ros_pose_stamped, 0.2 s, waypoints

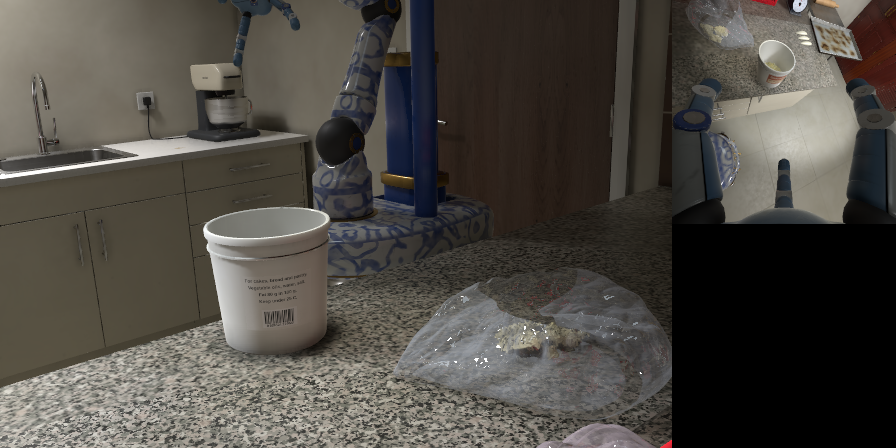R 306 71 455, 46 64 -62, 79 -61 -3, 142, tips 0 -82 147, 71 41 147, -71 41 147. Camera 962 1215 404, -57 -78 -25, -80 60 -5
pose: {position: {x: 0.3060, y: 0.0711, z: 0.4554}, orientation: {x: -0.809, y: -0.392, z: -0.386, w: 0.208}}
gripper: {position: 0.1421}
thumb: {thumb_x: 0.0000, thumb_y: -0.0818, thumb_z: 0.1467}
index: {index_x: 0.0707, index_y: 0.0408, index_z: 0.1467}
middle: {middle_x: -0.0707, middle_y: 0.0408, middle_z: 0.1467}

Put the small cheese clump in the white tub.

pose: {position: {x: 0.3059, y: 0.0725, z: 0.4553}, orientation: {x: -0.809, y: -0.392, z: -0.386, w: 0.208}}
thumb: {thumb_x: 0.0000, thumb_y: -0.0778, thumb_z: 0.1467}
index: {index_x: 0.0667, index_y: 0.0388, index_z: 0.1468}
middle: {middle_x: -0.0667, middle_y: 0.0388, middle_z: 0.1468}
